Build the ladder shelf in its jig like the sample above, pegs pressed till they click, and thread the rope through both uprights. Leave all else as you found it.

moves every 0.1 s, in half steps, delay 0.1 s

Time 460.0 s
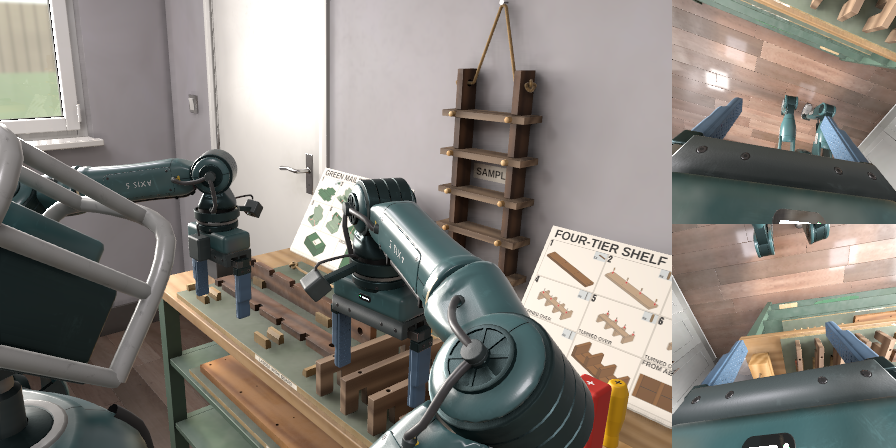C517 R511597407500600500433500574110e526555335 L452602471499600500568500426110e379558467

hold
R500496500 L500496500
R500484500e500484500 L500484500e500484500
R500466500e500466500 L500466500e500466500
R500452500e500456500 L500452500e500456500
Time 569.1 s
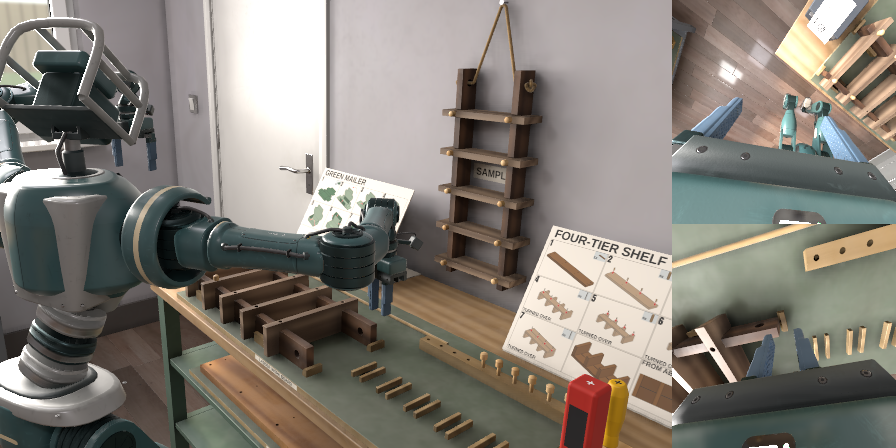C517 R529636538500600501560500420028e503580468 L368577634499600499588500452110e300534606

R599504442
R600502441
R599502442
R599504442
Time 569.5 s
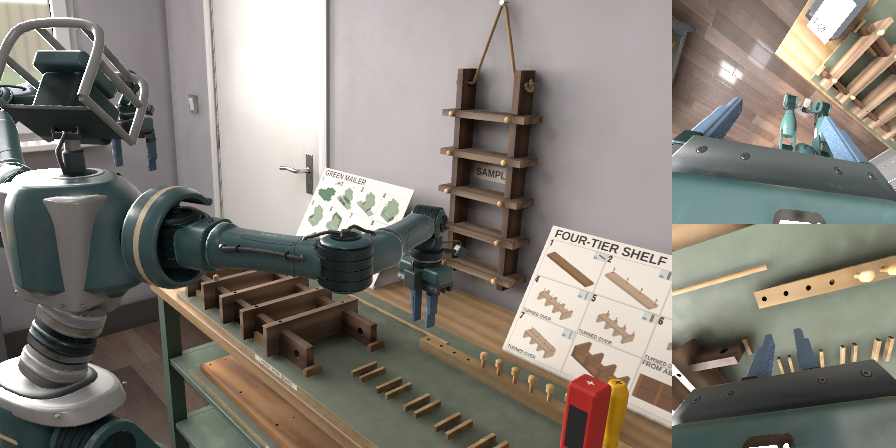C517 R550637526500600501560501420028e502580467 L368577634499600499588500452110e300534606

R597508441
R593512441e514492536 Le502500501
R576514450
R556512464
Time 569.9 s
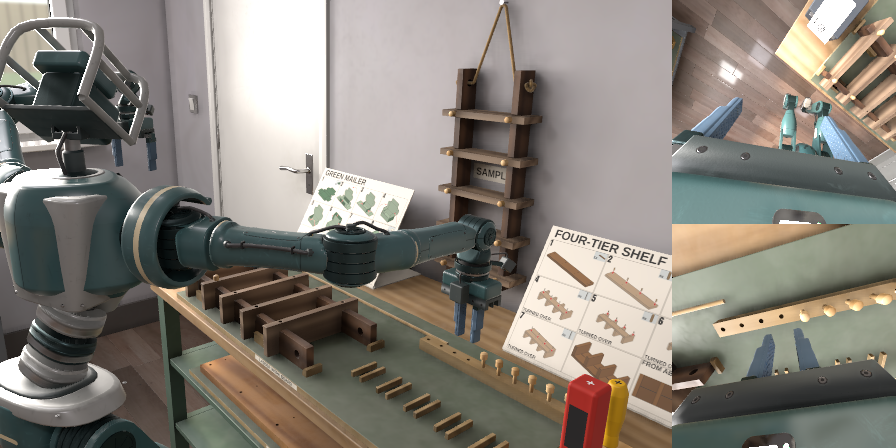C517 R569639513500600501560501420028e505579474 L368577634499600499588500452110e300534606

R528510480
hold
hold
hold
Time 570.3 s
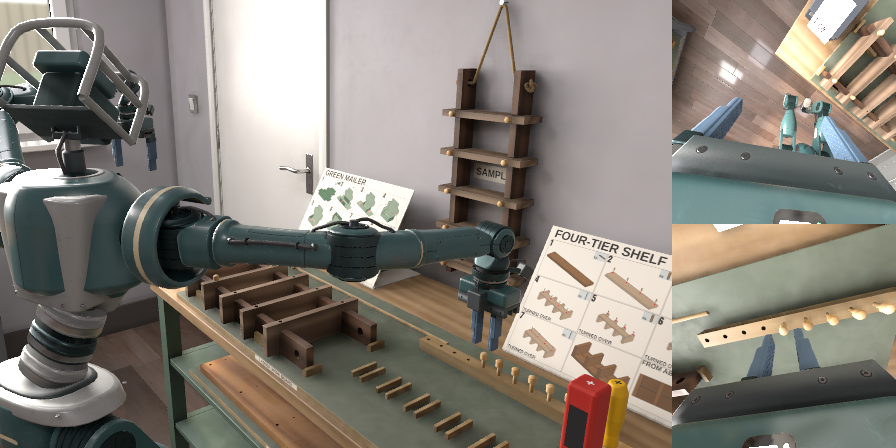C517 R572640511500600501560500420028e506580476 L368577634499600499588500452110e300534606

R499514502498500499494
R499528502
R499532502
R500528500
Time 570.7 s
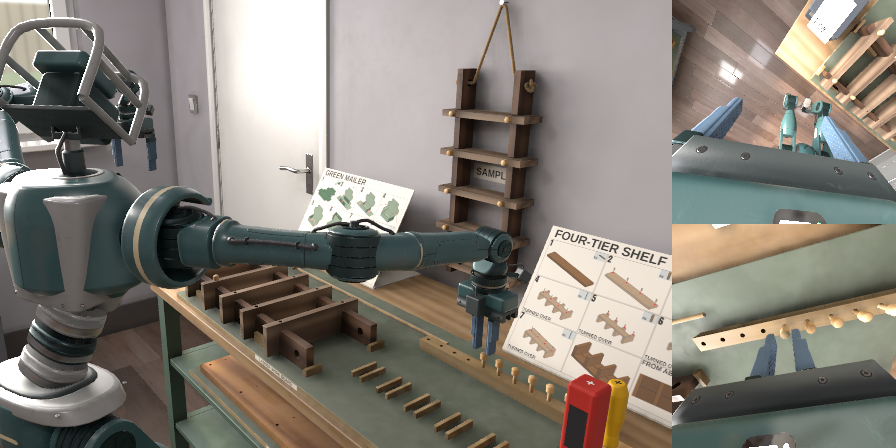C517 R572645511501600500560499420022e506580477 L368577634499600499588500452110e300534606

R498516499
R500506500
R500500500
R500500500500500500478
hold
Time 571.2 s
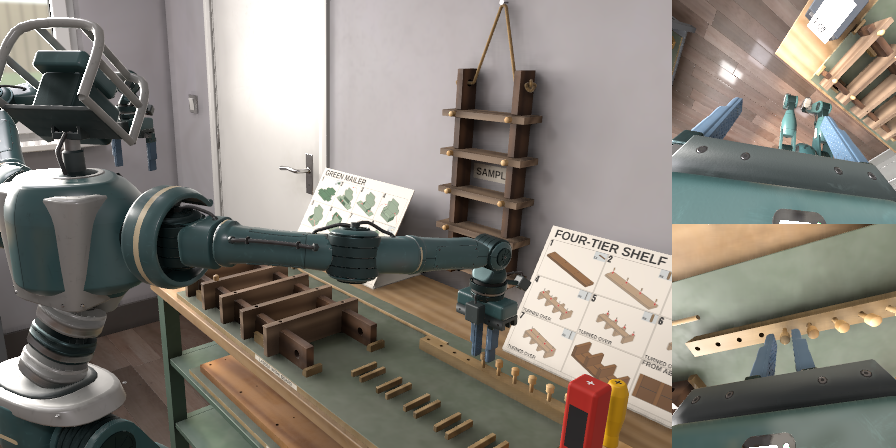C517 R572647511501600500560499420022e506581477 L368577634499600499588500452110e300534606

hold
hold
hold
hold
R500474500
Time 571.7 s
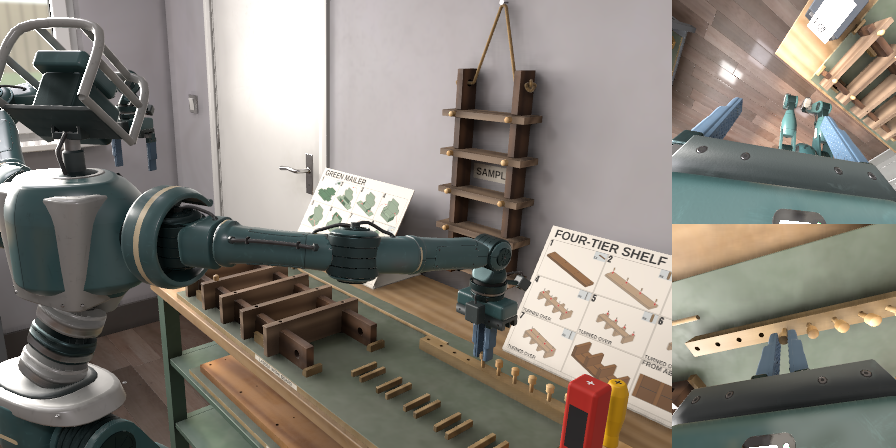C517 R572647511501600500560499420012e506581477 L368577634499600499588500452110e300534606

R499450502
R492442509
R482450519
R463464536
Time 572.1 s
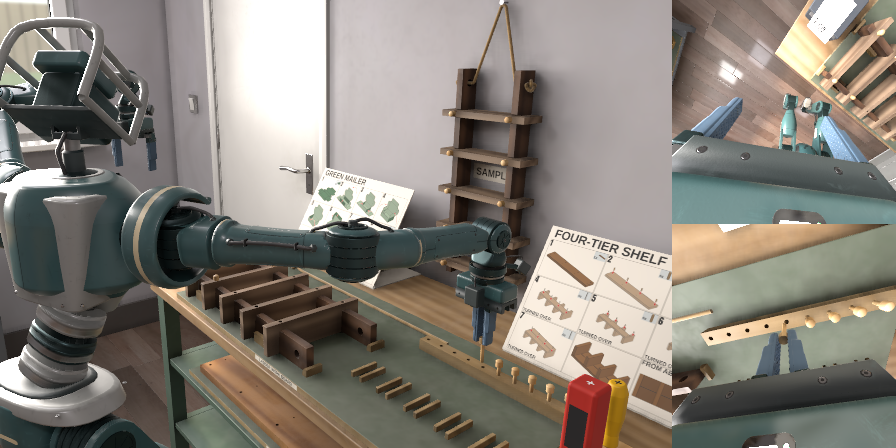C517 R570636513501600500560499420012e505579475 L368577634499600499588500452110e300534606

R446476552
R432482564
R422482573
R420480576
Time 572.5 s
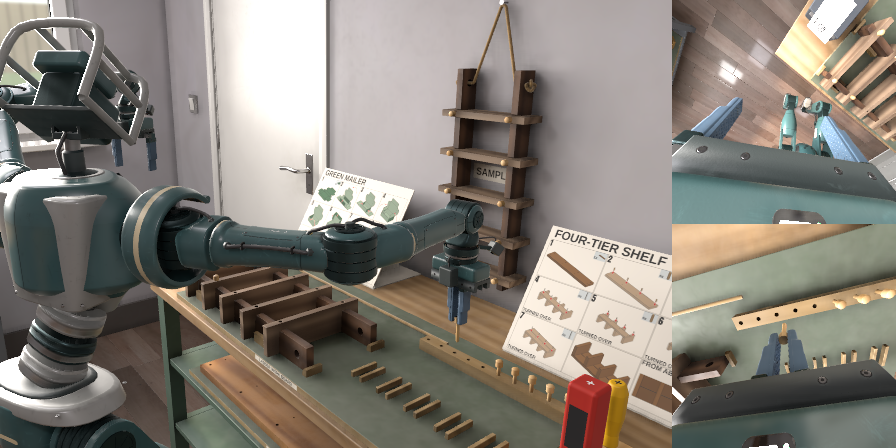C517 R557631526501600500560499420012e504579472 L368577634499600499588500452110e300534606

R420480576
R420482576
R420482576
R419484578e509488536
